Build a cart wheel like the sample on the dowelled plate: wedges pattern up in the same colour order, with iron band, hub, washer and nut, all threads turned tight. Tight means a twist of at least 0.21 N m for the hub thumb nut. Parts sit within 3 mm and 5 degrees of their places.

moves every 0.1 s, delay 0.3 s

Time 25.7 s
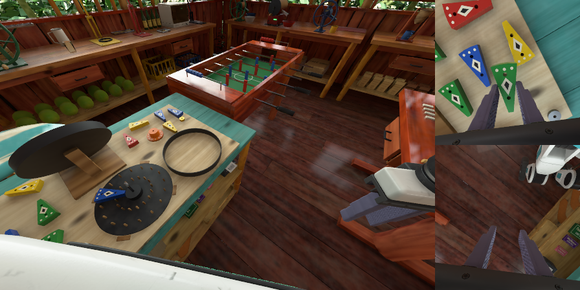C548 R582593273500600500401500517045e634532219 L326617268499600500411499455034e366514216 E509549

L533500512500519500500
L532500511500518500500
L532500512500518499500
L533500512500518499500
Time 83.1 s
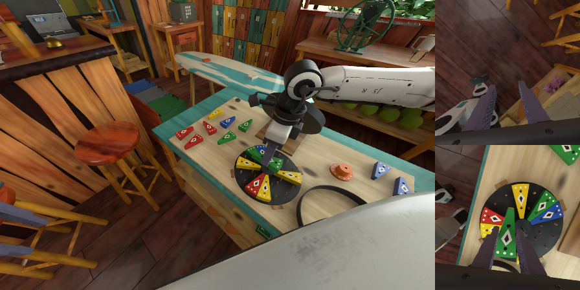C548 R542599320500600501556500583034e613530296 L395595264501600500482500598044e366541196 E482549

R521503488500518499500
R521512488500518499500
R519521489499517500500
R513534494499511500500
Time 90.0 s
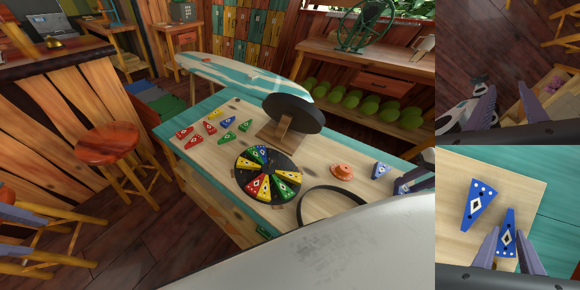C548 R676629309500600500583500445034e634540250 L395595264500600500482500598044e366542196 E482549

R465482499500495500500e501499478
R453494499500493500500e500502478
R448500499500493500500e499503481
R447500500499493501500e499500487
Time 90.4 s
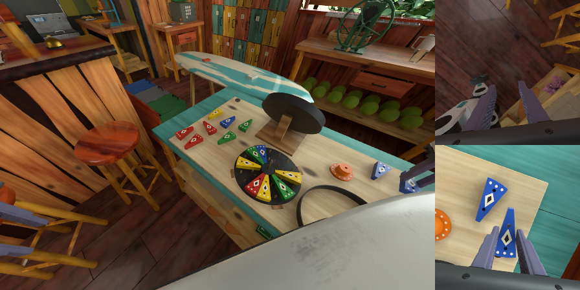C548 R670618309500600500585500448034e635538244 L395595264500600500482500598044e366542196 E482549

R446500500500492501500e499500491
R446501500500492501500e500499495 Le500502500
R447501500500492501500e500499499
R447500500499492502500e501499503
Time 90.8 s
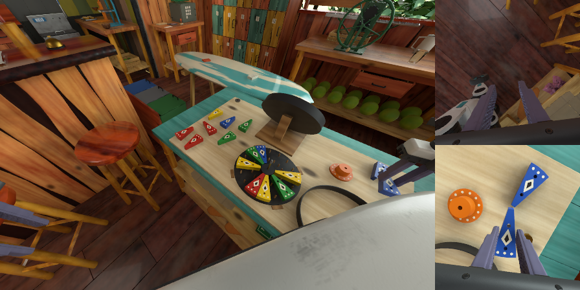C548 R648618309501600500590499457034e635539236 L395595264500600500482500598044e366542196 E482549

R447499500500493502500e500499508
R447501499500493501500e501499510
R447500500500492501500e501498515
R447501499499492501500e501501520
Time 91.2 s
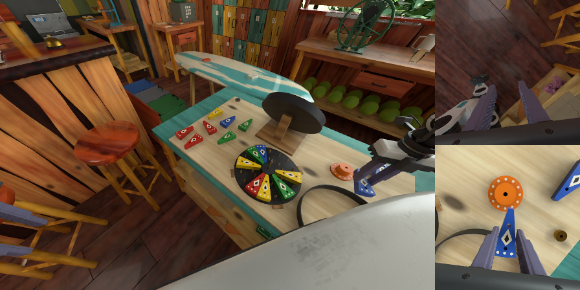C548 R624617309501600500595499469034e635537235 L395594264500600500482500598044e366541196 E482549

R447500500500492501500e500500525
R447500500500492500500
R447499500500493500500
R447500500500493501500
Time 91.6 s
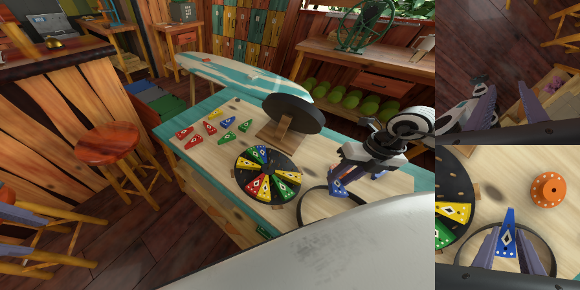C548 R601618308500600500598500480034e635538241 L395595264500600500482500598044e366541196 E482549

R448500499500492501500
R448500499499492501500
R448500500499492501500
R450502500500493501500
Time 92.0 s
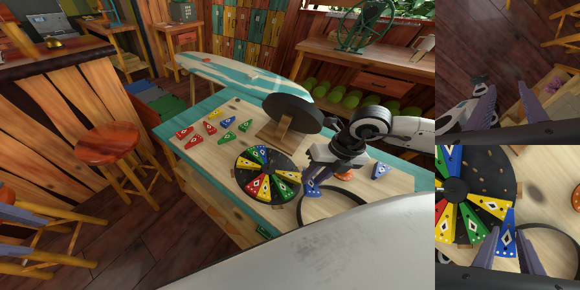C548 R578617308501600500600499491034e634536257 L395595264500600500482500598044e366541196 E482549

R462508500501495501500
R476513499500497501500e484499527
R490510499
R498504501
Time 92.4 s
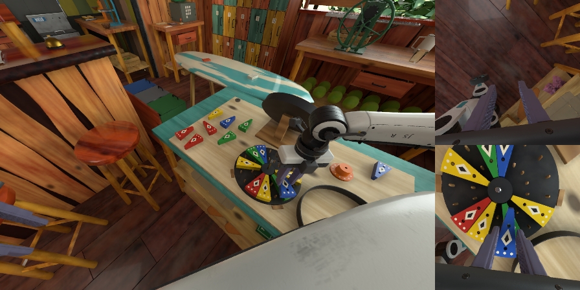C548 R556618308501600500600499502034e626536280 L395595264500600500482500598044e366542196 E482549

R501501500500500500500
hold
hold
R500502500
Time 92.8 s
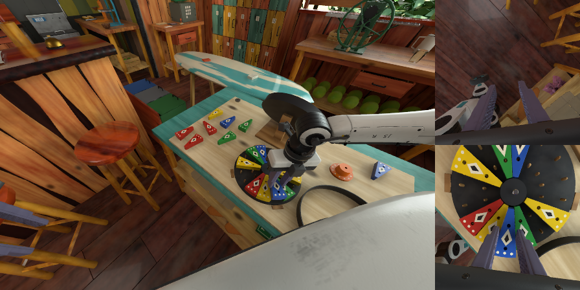C548 R552622308500600500600500504034e621536287 L395595264500600500482500598044e366542196 E482549

R500504500
R500504500
R500503500
R500502500
R500502501
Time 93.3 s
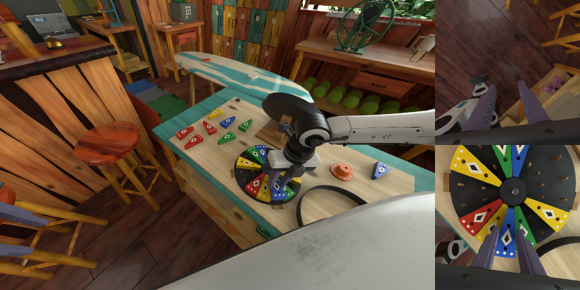C548 R552623308500600500600500504034e621536287 L395595264500600500482500598044e366541196 E482549

R501504501
R501505500
R500507500
R499508500500500500511
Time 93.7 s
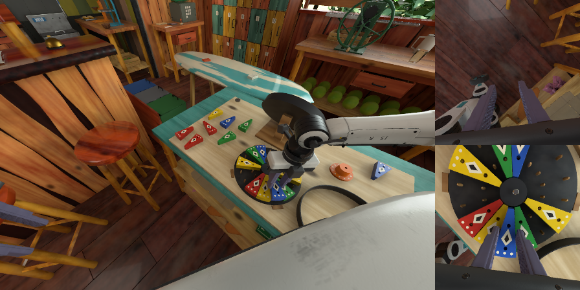C548 R552624308500600500600500504034e621536287 L395595264500600500482500598044e366541196 E482549

R500506500
hold
hold
hold
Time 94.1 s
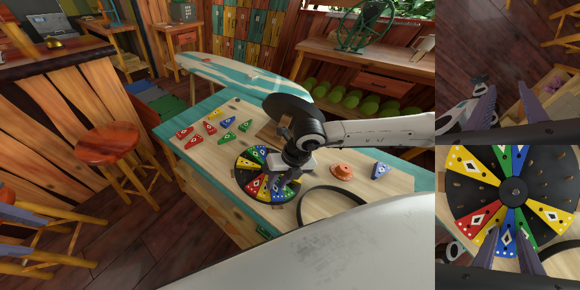C548 R552627308500600500600500504034e620537288 L395595264500600500482500598044e366541196 E482549

hold
R500498500
R501488500500501500500
R506478501500502500500
R521479504500505500500
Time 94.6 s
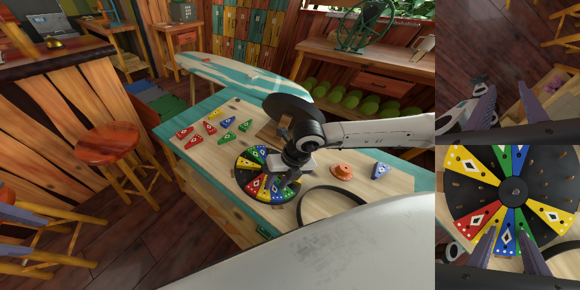C548 R552627308500600500600500504045e620537288 L395595264500600500482500598044e366541196 E482549

R537486506500509500500
R547493508500512500500
R550498508500512500500
R551500508500512500500
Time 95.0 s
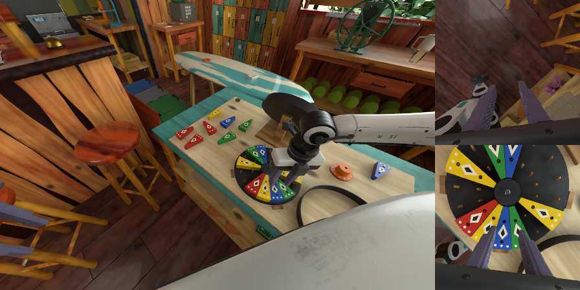C548 R556620309500600500600500500045e624536282 L395595264501600500482500598044e366541196 E482549

R551501508500512499500
R551500508500513499500e506504468
R550500508500513499500e504506474
R550500508500512499500
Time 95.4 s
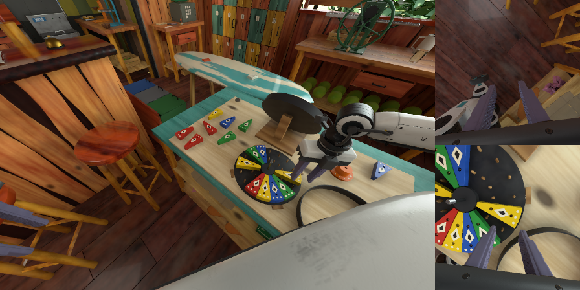C548 R577618313499600500598501482045e632536263 L395595264501600500482500598044e366541196 E482549

R551500508500512499500
R551500508500513500500
R550500509501513500500e500502492
R550500509501512499500e500503496
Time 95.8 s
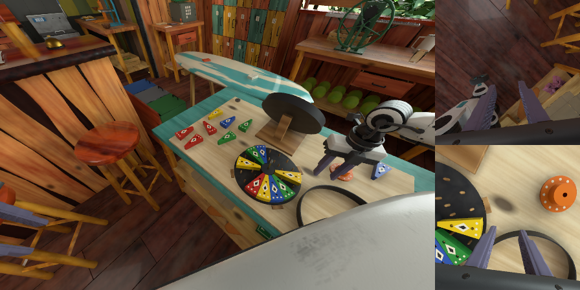C548 R600619316500600500593500464045e635537251 L395595264501600500482500598044e366541196 E482549

R551500509500512499500e500502500
R551500508500512499500e500500504
R550500508500512499500e499501507
R550500508500513499500
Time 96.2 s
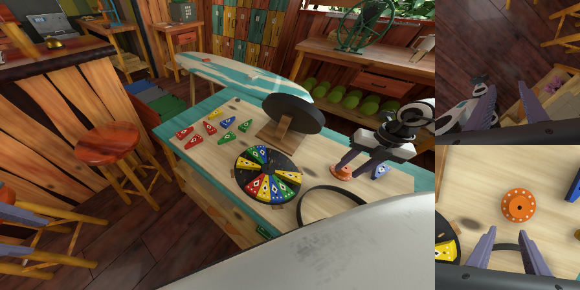C548 R622619320499600500584501446045e635538246 L395595264500600500482500598044e366541196 E482549

R550500509500513499500
R551501508500512499500
R548501508501511499500
R538506506501509499500
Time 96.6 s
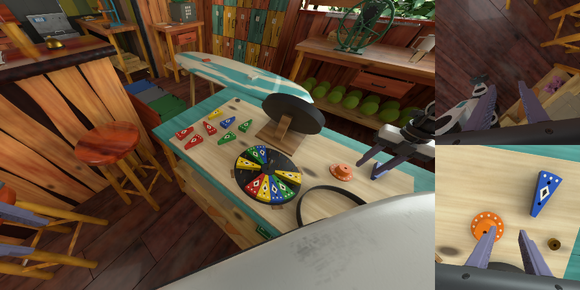C548 R644619323499600500573500431045e635539250 L395596264500600500482500598044e366542196 E482549

R525510504500507499500
R513508503
hold
hold
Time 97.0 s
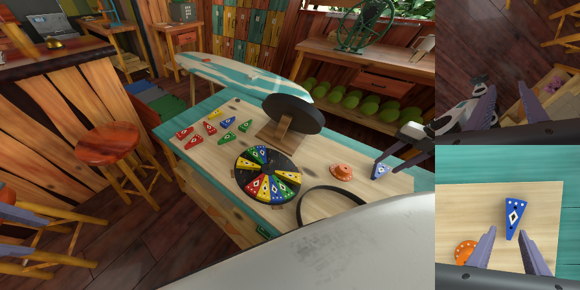C548 R664620326499600500560501420045e633537259 L395596264500600500482500598044e366542196 E482549

hold
R500509500
R500517500
R500519500
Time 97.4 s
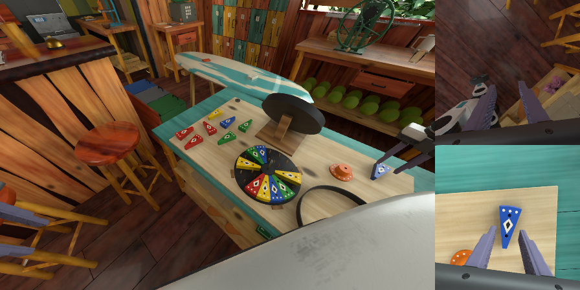C548 R668622326500600500558500418045e632537263 L395596264500600500482500598044e366542196 E482549

R500517500
R500510501
hold
hold
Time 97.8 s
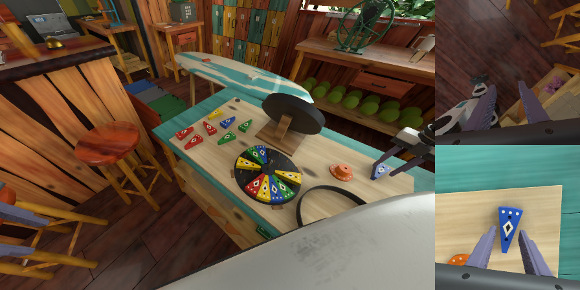C548 R668628326500600500558500419045e632537265 L395596264500600500482500598044e366541196 E482549

R500500500500500500460
R500500500500500500460
R500500500500500500460
hold
R500500500500500500461
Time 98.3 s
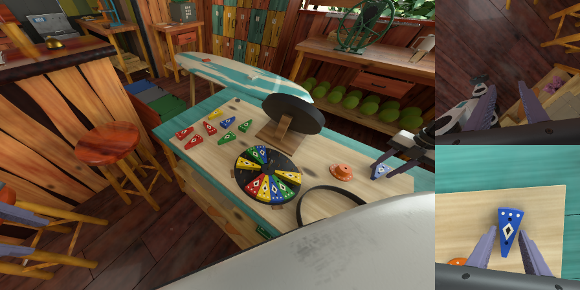C548 R668631327500600500558500418045e631537266 L395596264500600500482500598044e366542196 E482549

hold
R500498500
R500488500
R497477500e503503486
R487472499500502500500
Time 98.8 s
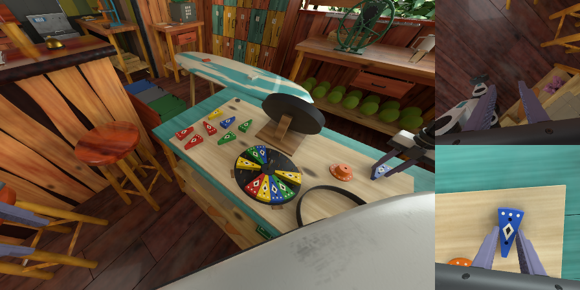C548 R668631327500600500558500418034e631537266 L395596264500600500482500598044e366542196 E482549

R475473500500504500500
R461483501500507500500
R449495501500509500500
R444500501499509501500
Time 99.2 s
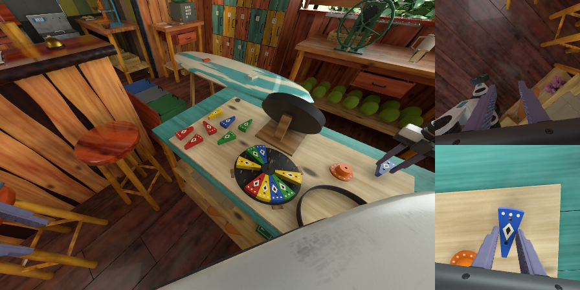C548 R665622327500600500557500418033e633537261 L395595264500600500482500598044e366541196 E482549

R443500502499509501500e500502496
R443501501500510501500
R443500501500510501500
R444500501500510501500
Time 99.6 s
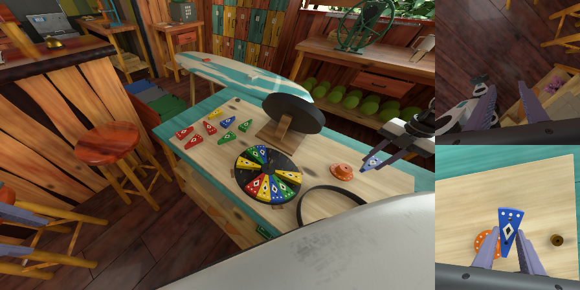C548 R645617327501600500547500412033e634537254 L395595264500600500482500598044e366542196 E482549

R444500502500509501500
R444501501500509501500
R444500501500510501500
R444500501499510501500
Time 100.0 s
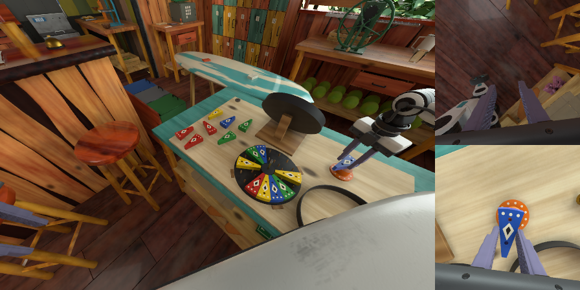C548 R620617328501600501533500406033e634537255 L395595264500600500482500598044e366542196 E482549

R444500502499510501500
R444500502500510501500
R447501501500509501500
R459508500500507501500
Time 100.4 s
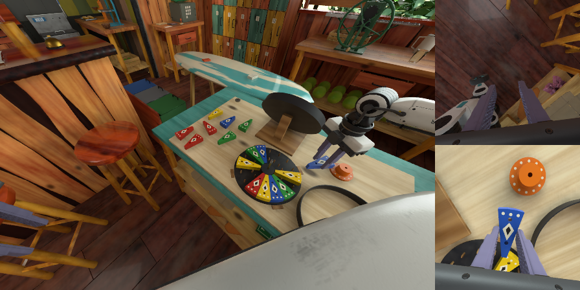C548 R596617328501600500520500402033e632536264 L395595264500600500482500598044e366542196 E482549

R474514500500505501500e490498520
R488511500 Le500500500
R497504501e499499504
hold
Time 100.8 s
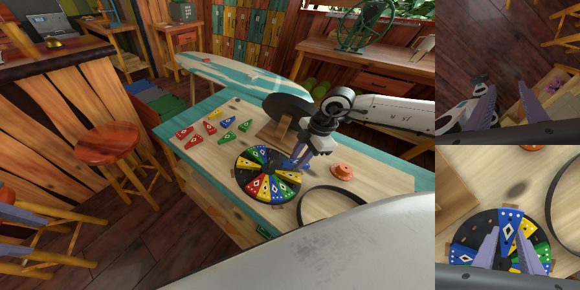C548 R574619329501600500507500400033e627536278 L395595264500600500482500598044e366542196 E482549

hold
R501502500
R501504501
R501506501
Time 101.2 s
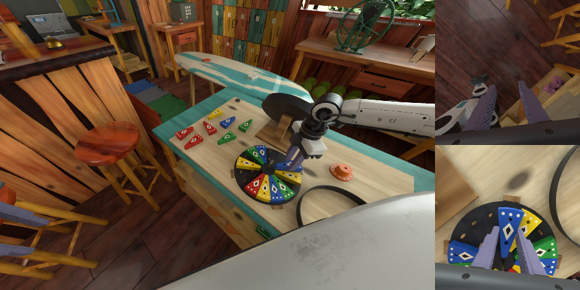C548 R570622329500600500505500400033e625536281 L395595264500600500482500598044e366541196 E482549

R501508500
R500510499
R500510500500500500511
hold
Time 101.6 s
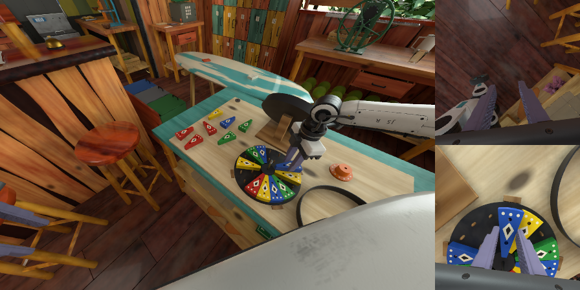C548 R571624329500600500505500400033e625536281 L395596264500600500482500598044e366541196 E482549

R500502500
hold
R500498500
R499486499
